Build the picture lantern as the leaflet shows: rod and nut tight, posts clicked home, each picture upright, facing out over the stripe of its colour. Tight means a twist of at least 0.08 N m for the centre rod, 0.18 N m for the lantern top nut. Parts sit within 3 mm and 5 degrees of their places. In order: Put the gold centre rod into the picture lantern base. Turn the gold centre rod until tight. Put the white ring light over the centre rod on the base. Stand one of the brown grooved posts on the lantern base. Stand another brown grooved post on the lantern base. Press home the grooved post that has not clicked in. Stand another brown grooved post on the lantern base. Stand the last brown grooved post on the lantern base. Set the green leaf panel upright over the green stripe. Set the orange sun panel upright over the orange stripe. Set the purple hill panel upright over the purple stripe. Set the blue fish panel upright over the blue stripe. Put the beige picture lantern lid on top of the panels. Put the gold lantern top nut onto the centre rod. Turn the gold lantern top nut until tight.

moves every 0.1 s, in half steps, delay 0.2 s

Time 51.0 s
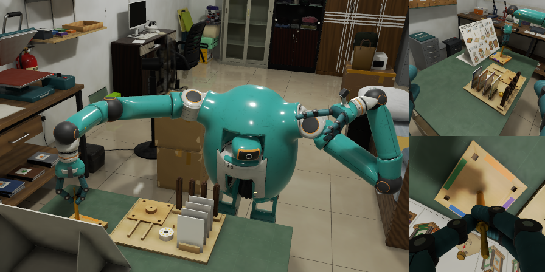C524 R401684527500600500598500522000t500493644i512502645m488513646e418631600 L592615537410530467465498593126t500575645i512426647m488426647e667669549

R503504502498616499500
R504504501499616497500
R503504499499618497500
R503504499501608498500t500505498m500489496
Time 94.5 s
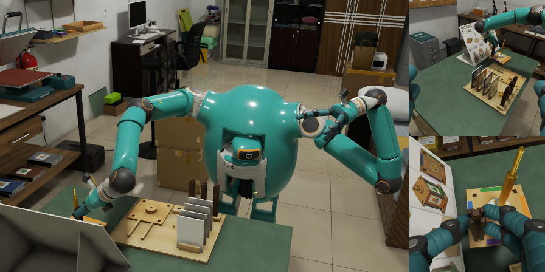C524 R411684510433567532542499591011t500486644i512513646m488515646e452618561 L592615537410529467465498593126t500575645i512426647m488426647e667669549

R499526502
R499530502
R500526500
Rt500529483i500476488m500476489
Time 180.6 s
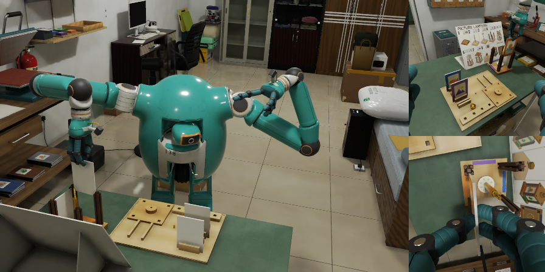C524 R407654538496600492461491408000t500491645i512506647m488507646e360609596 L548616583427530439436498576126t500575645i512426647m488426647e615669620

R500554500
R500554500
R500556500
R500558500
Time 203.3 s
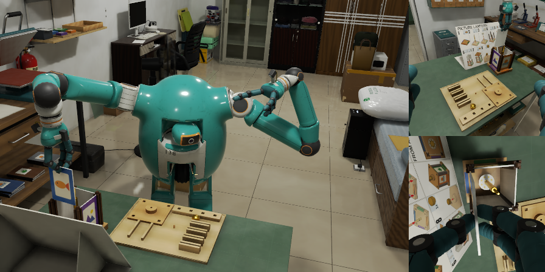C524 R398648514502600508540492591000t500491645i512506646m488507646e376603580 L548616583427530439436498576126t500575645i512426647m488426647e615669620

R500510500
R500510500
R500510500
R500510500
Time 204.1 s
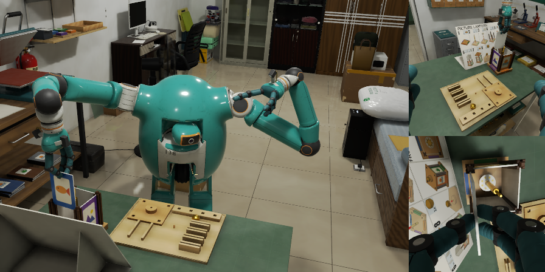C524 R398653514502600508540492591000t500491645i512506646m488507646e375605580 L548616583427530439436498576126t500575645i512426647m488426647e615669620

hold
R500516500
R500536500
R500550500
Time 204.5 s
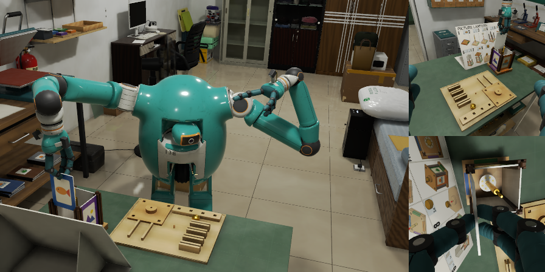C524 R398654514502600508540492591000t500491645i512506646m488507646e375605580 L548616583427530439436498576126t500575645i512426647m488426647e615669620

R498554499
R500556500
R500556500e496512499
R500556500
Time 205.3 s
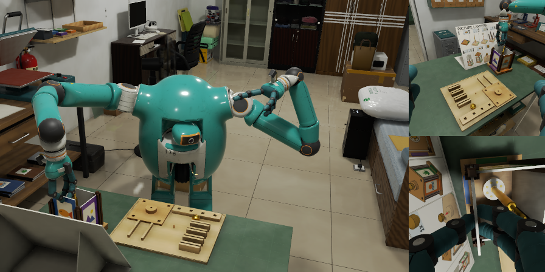C524 R398676515502600508540492591000t500491645i512507646m488507646e372612580 L549616583427530439436498576126t500575645i512426647m488426647e615669620

R500518500
R500510500
Rt500507497i500495498m500495498
Rt500502499i500498499m500498499
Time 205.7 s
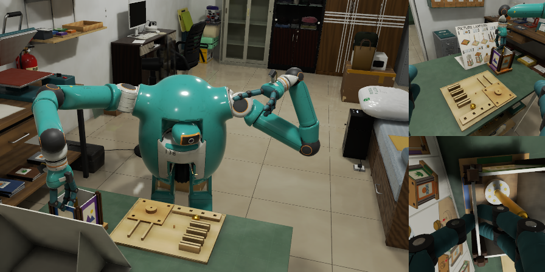C524 R398683515502600508540492591000t500491645i512507646m488507646e372615579 L548616583427530439436498576126t500575645i512426647m488426647e615669620

Rt500499500i500501500m500501500
Rt500498500i500502500m500502500
Rt500497500i500503500m500503500
Rt500496500i500504500m500504500
Ri500505500m500504500
Rm500503500
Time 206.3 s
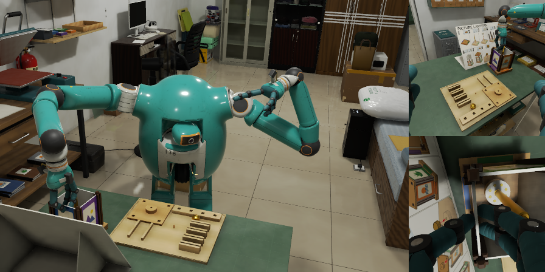C524 R398683515502600508540492591003t500489645i512509646m488509646e372615579 L548616583427530439436498576126t500575645i512426647m488426647e615669620

Rt500499500m500502500
Rt500499500
Ri500501500
hold
hold
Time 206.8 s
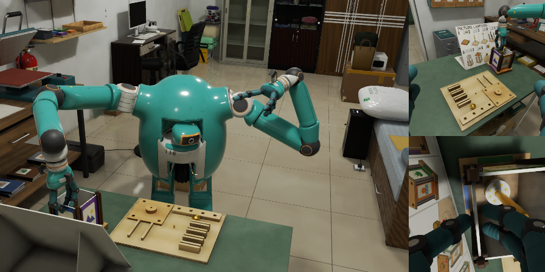C524 R398683515502600508540492591011t500485645i512514646m488514646e371615579 L548616583427530439436498576126t500575645i512426647m488426647e615669620

R500482500
R500462500
R503440502
R510430507t500495500i500505500m500505500
R520436513t500487500i500513500m500513500
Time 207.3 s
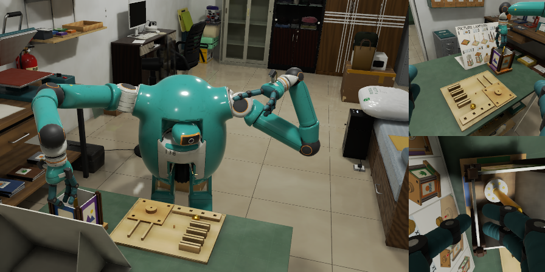C524 R398677515502600508540492591012t500485645i512514646m488514646e372613580 L548616583427530439436498576126t500575645i512426647m488426647e615669620

R532456524500498500500t500480500i500520500m500520500
R549480535
R562504544497498501500t500491500
R574524551
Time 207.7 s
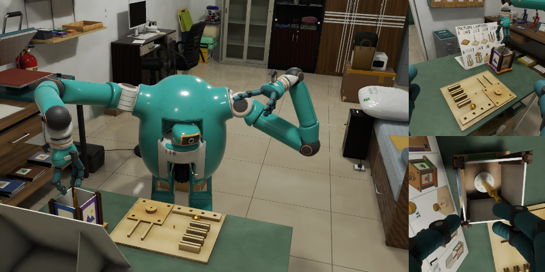C524 R404665519502600508540492592042t500470645i512529647m488528647e372608581 L548616583427530439436498576126t500575645i512426647m488426647e615669620

R583534560497498501500e501492503
R586540562497498501500
R586542562497498501500
R587542560
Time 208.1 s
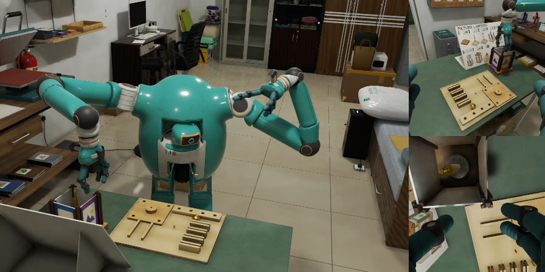C524 R421671530501600505538495592053t500464645i512535647m488535646e371607583 L548616583427530439436498576126t500575645i512426647m488426647e615669620

R586540559498498499500
R586542562497498501500
R586542562497498501500
R581542556498498499500e549504463
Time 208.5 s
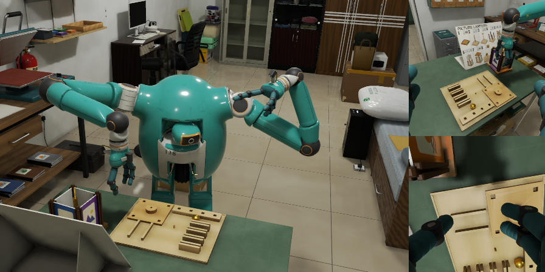C524 R440680544500600503537498593053t500464645i512535647m488535646e375608579 L548616583427530439436498576126t500575645i512426647m488426647e615669620

R571544549498498499500
R552550537
R534558525500498500500
R518550512
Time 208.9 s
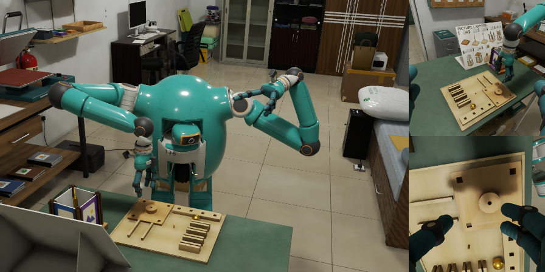C524 R457690555499600501536500593053t500464645i512535647m488535646e386609570 L549616583427530439435498576126t500575645i512426647m488426647e615669620

R507538504
R500520500
hold
hold
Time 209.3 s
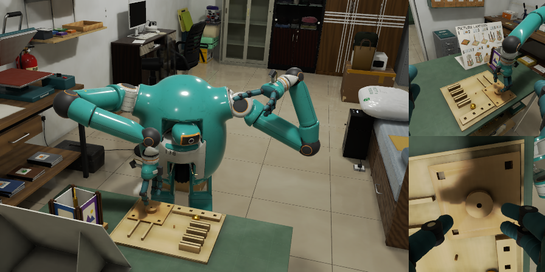C524 R460700558499600501535500594053t500464645i512535647m488535646e391615566 L548616583427530439435498576126t500575645i512426647m488426647e615669620

hold
R500512500
R500528500
R500538500
R499542502t500504500i500496500m500496500
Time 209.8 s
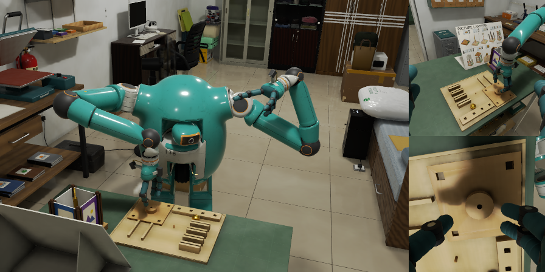C524 R460701558499600501535500594053t500464645i512535647m488535646e391616566 L548616583427530439436498576126t500575645i512426647m488426647e615669620

R499534502t500505500i500495500m500495500
R500524500t500505500i500495500m500495500
Ri500498500m500498500
R500504500t500509498i500493499m500493499
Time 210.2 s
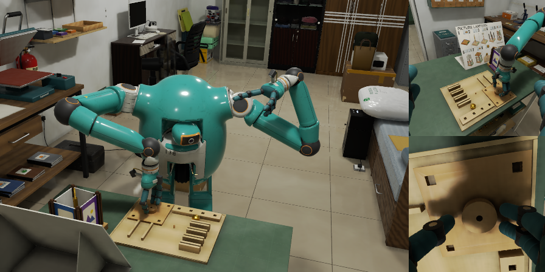C524 R460709558499600501535500594048t500467645i512532647m488532646e392621564 L548616583427530439435498576126t500575645i512426647m488426647e615669620

R500500500t500503500i500497500m500497500
Rt500508498i500493499m500493499
Rt500513496i500489497m500489497
Rt500519493i500485495m500485495
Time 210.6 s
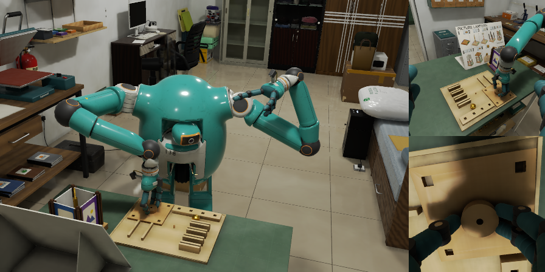C524 R460711558499600501535500594036t500474645i512527646m488527646e392622564 L548616583427530439435498576126t500575645i512426647m488426647e615669620

Ri500486496
Rt500519494i500485496m500484496
hold
hold
R500482500
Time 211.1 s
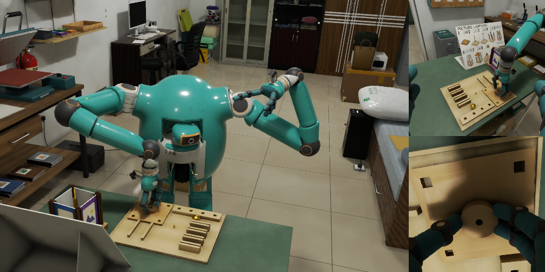C524 R460711558499600501535500594031t500476644i512525646m488525646e392622564 L548616583427530439436498576126t500575645i512426647m488426647e615669620

R500460500e496470507
R500432500e492452512
R500408500e486448517
R500392500e485442523
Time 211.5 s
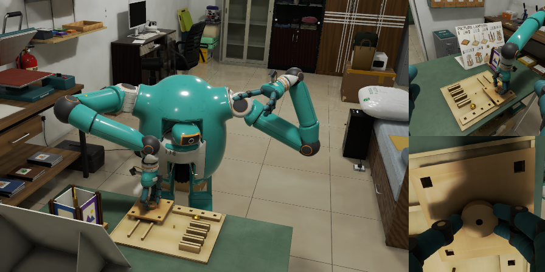C524 R460705558499600501535500594031t500476645i512525646m488525646e391619565 L548616583427530439436498576126t500575645i512426647m488426647e615669620

R497386498e482442527
R484392492e479444532
R468404483502502501500
R449418471500504500500
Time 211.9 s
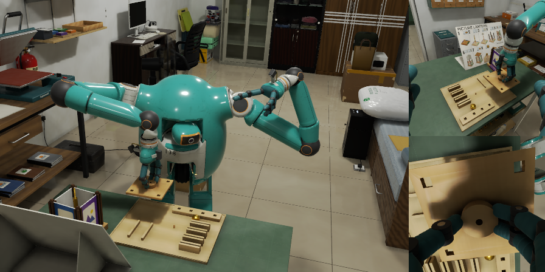C524 R459681558500600500535500594031t500476645i512525646m488525646e388607570 L549616583427530439436498576126t500575645i512426647m488426647e615669620

R430436461500504500500
R415456451502506501500
R405470444502506501500
R401476444499506502500
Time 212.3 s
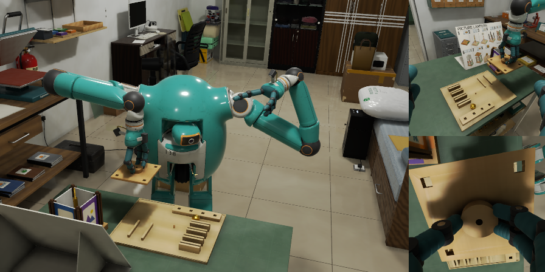C524 R446664550500600500538500593031t500476645i512525646m488525646e379600578 L548616583427530439436498576126t500575645i512426647m488426647e615669620

R401478444499506502500
R401478444499506502500e474502528
R401480444499506502500e480500523
R412484449499506502500e488502514
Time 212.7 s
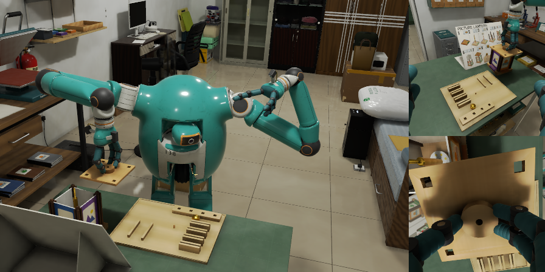C524 R424659538500600501542499591031t500476645i512525646m488525646e370602586 L548616583427530439436498576126t500575645i512426647m488426647e615669620

R425496457499506502500
R446510469499504502500
R464528478
R482538488
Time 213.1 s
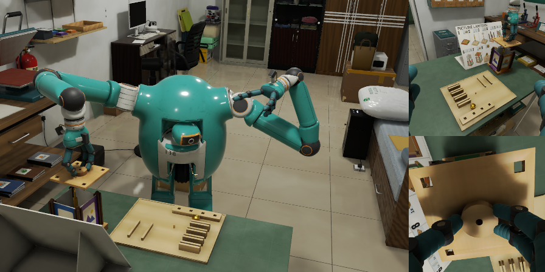C524 R406657528499600501546500589031t500476645i512525646m488525646e366603590 L548616583427530439435498576126t500575645i512426647m488426647e615669620

R493534496
R500520500
hold
hold
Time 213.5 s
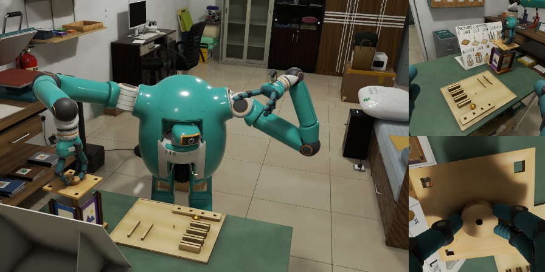C524 R402665526499600501546500589031t500476645i512525646m488525646e365606589 L548616583427530439435498576126t500575645i512426647m488426647e615669620

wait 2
R500502500500502500500
R499506502499504497500
R499510502499504497500
R500510500
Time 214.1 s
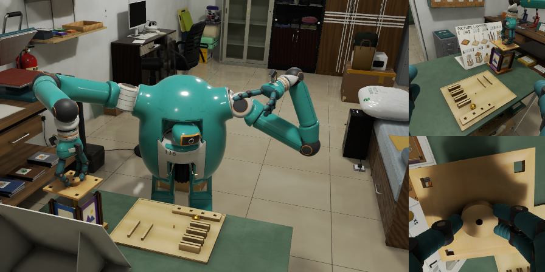C524 R402665526499600501547500589031t500476645i512525646m488525646e365606589 L548616583427530439436498576126t500575645i512426647m488426647e615669620

R500510500
R500510500
R500510500
R500510500
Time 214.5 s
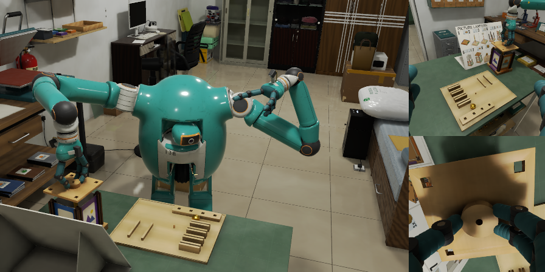C524 R402667526500600501548499588031t500476645i512525646m488525646e365607590 L548616583427530439436498576126t500575645i512426647m488426647e615669620

R500510500
R500510500
R500510500
R500510500
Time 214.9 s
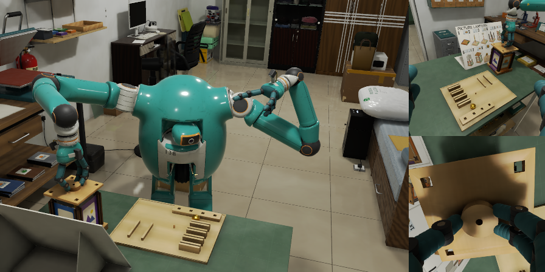C524 R402670526500600501548499588031t500476645i512525646m488525646e364608590 L548616583427530439436498576126t500575645i512426647m488426647e615669620

R500510500
R500508500
R500508500
R500510500
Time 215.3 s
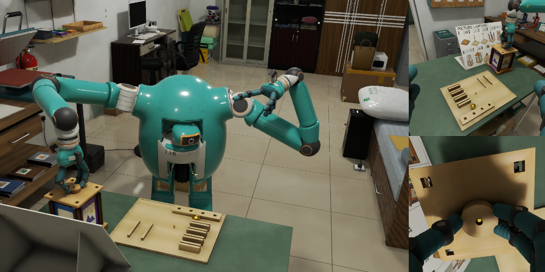C524 R402672526500600501548499588031t500476645i512525646m488525646e364609590 L548616583427530439436498576126t500575645i512426647m488426647e615669620

R500510500
R500510500
R500510500
R500506500
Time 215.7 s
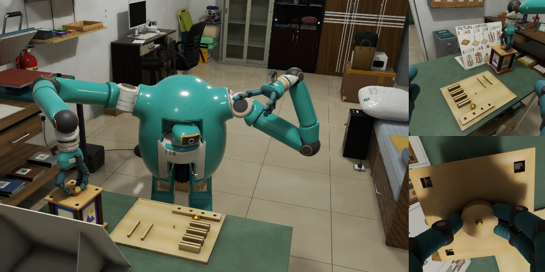C524 R402674526500600501548500588031t500476645i512525646m488525646e364610589 L548616583427530439436498576126t500575645i512426647m488426647e615669620

R500504500t500517494i500487497m500485496
Rt500508498i500494499m500493499
R500500500t500499500i500501500m500501500
Rt500498500i500502500m500502500
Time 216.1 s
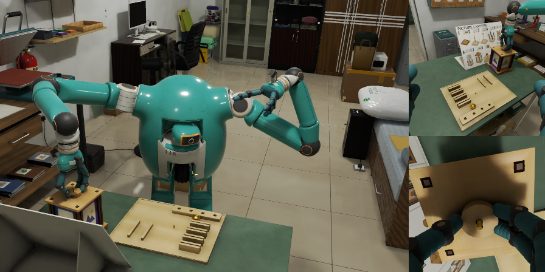C524 R402676526500600501548500588032t500476645i512525646m488526646e364610589 L548616583427530439436498576126t500575645i512426647m488426647e615669620

Rt500497500i500503500m500503500
hold
hold
Rt500498500
Rt500498500i500501500
Rt500498500
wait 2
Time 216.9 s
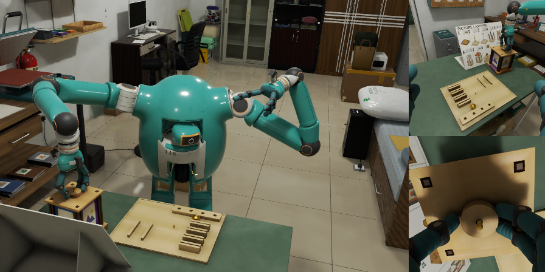C524 R402676526500600501548499588041t500471645i512529646m488529647e364610589 L548616583427530439436498576126t500575645i512426647m488426647e615669620

R500482500
R502464501t500499500
R503452502
R508450503500496500500t500502500i500498500m500498500
R526462505500486500500t500504500i500497500m500496500e509482497
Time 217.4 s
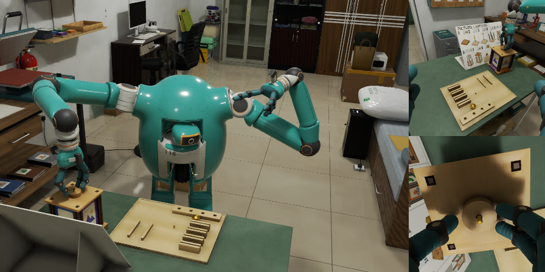C524 R402672526500600501548500588042t500470645i512529646m488529647e364609590 L548616583427530439436498576126t500575645i512426647m488426647e615669620

R544482510500474500500t500502500i500498500m500498500e514486490
R568498514500462500500t500505499i500495499m500495499e519490482
R588506520500450500500t500499500i500500501m500501500e526496472
R602512524500442500500t500499501i500501501
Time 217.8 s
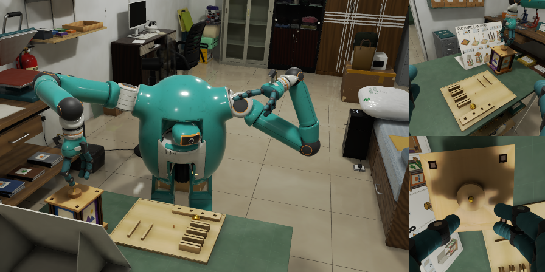C524 R408664527500600500538500592037t500472645i512527646m488526646e366606589 L548616583427530439436498576126t500575645i512426647m488426647e615669620

R606512525500438500500
R610510525500438500500i500501500
R610512525500438500500
R609512524500436500500e561500454
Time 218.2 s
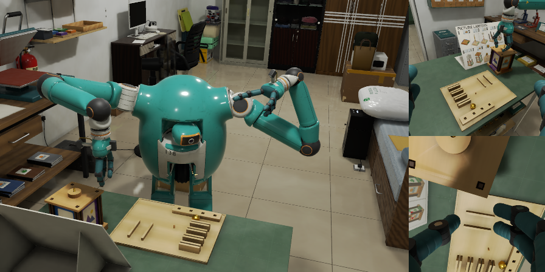C524 R429666532500600500497500600037t500472645i512527647m488527646e373605581 L548616583427530439436498576126t500575645i512426647m488426647e615669620

R610512525501436498500e571500454
R610510525501438498500e575504456
R609512524500438500500e581508458
R609510524500438500500e585508463
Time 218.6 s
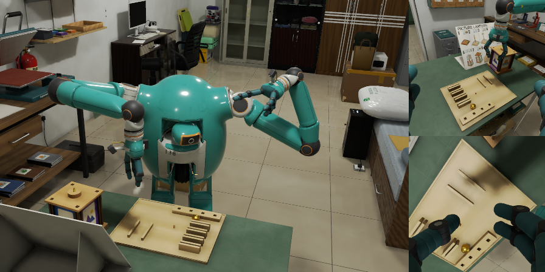C524 R454668537499600501450499587038t500472646i512527647m488527646e387606571 L548616583427530439435498576126t500575645i512426647m488426647e615669620

R610512525500438500500e589510468
R608516526498438499500e593514473
R603522525498440499500e591518479
R589536521501448498500e580526484
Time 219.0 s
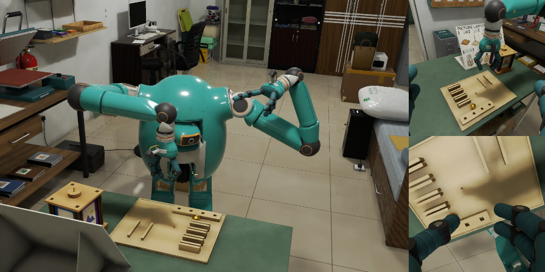C524 R478671543499600501416499554038t500472646i512527647m488527646e407608562 L548616583427530439435498576126t500575645i512426647m488426647e615669620

R571552516501460498500
R548566510500472500500
R532574507498482499500
R517578504498490499500
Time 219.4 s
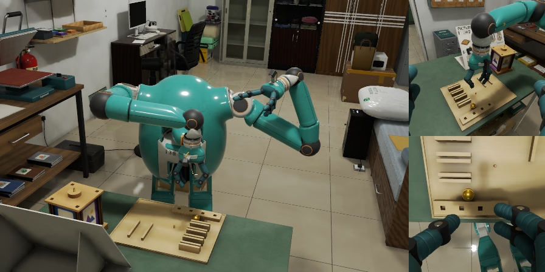C524 R498679547499600501401499517038t500472646i512527647m488527646e425613558 L549616583427530439435498576126t500575645i512426647m488426647e615669620

R506576502
R503560499
R500542500
R500520500
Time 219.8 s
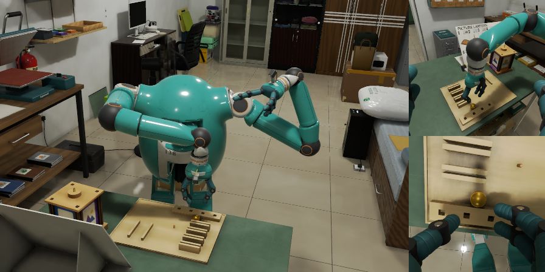C524 R502696548498600500400498507038t500472646i512527647m488527646e431623557 L548616583427530439435498576126t500575645i512426647m488426647e615669620

hold
R498500499
hold
R500502500
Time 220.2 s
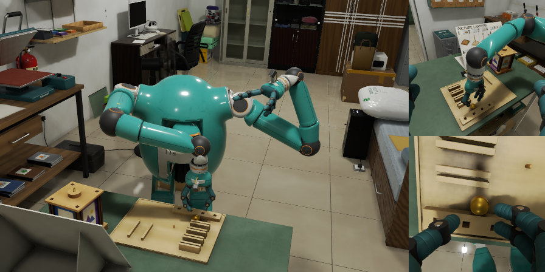C524 R503701548499600500400499507038t500472646i512527647m488527646e431626556 L548616583427530439436498576126t500575645i512426647m488426647e615669620

R500514500501500498500
R498528499
R498536499
R500540500t500505500i500495500m500496500
